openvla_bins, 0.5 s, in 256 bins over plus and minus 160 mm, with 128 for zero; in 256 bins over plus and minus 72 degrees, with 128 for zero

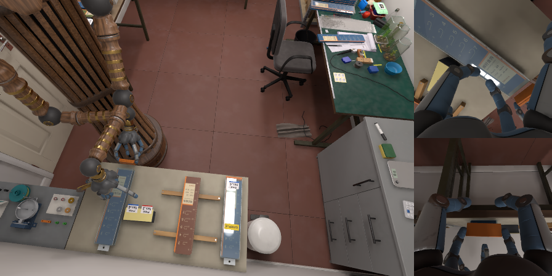R -496 117 1330, -8 93 36, 64 32 -69, 110, tips 0 -50 179, 50 0 179, 4 80 180, -73 -3 180. L -515 285 1125, -3 56 83, -96 -24 13, 195, tips 0 147 156, 22 0 179, 0 -139 161, -22 0 179. Base. Camera 1262, 0 -43 -90

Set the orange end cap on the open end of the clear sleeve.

128 128 128 128 128 128 125 128 128 128 128 128 128 128 128 128 128 128 128 124 145 162 129 128 128 255 128 128 128 128 128 128 128 128 128 128 128 128 128 128 128
